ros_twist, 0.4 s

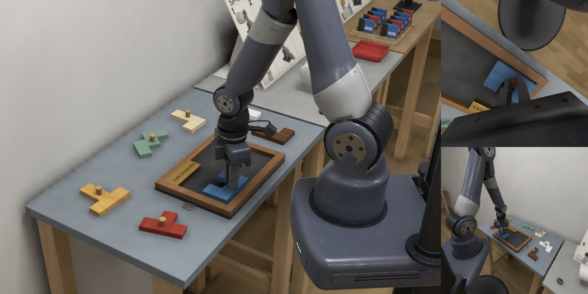R 293 -150 50, 0 0 -100, -28 96 0, 14. Base. Camera 409 981 887, -7 -83 -55, -100 7 1

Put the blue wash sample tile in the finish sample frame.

twist: {linear: {x: -0.002, y: 0.005, z: -0.020}, angular: {x: 0.00, y: 0.00, z: 0.00}}
gripper: {position: 0.001}
cmd_vel: {linear: {x: 0.000, y: 0.000}, angular: {z: 0.000}}
